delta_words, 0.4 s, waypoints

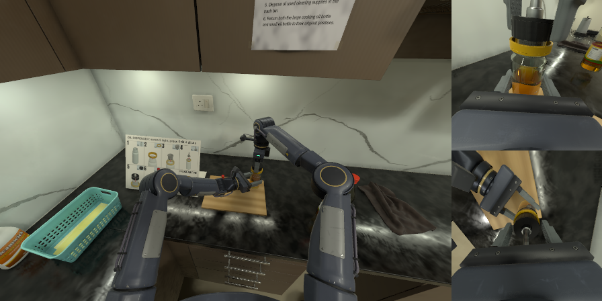R 161 516 568, 0 100 -1, 31 1 95, 63. L 166 608 571, 89 17 42, 43 0 -90, 57. Base. Camera 679, 0 59 80, 100 0 0

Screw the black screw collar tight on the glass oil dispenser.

R left 1 ccw 40 L right 0 tipaway 0 close 6 B500500500
